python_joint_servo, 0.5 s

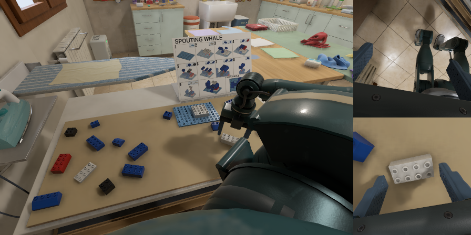R joints 100 119 -112 128 -102 82 -99, 215 -472 871, 0 1 -100, -94 -33 -1, 76. L joints -6 120 33 126 -51 91 -133, 301 282 1125, 0 0 -100, 0 -100 0, 110. Torso joints 377. Base. Head -45 43. Camera 88 -59 1311, 52 -52 -68, -71 -71 0
right.servo_j([1.739, 2.081, -1.951, 2.236, -1.773, 1.434, -1.728])
right.gripper.move(0.076)
left.servo_j([-0.109, 2.103, 0.584, 2.196, -0.886, 1.585, -2.322])
left.gripper.move(0.110)
torso.move(0.377)
base.move(0.000, 0.000, 0.000)
head.move(-0.787, 0.743)

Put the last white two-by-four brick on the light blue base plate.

right.servo_j([1.736, 2.067, -2.012, 2.218, -1.809, 1.378, -1.717])
right.gripper.move(0.071)
